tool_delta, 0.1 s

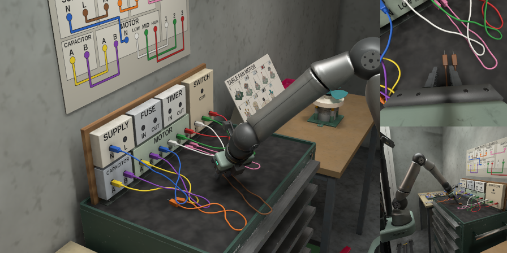R 78 751 1229, -25 82 51, 90 0 44, 28. Camera 1732, -1 43 90, 100 3 0

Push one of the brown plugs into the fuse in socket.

R501506500500500500500
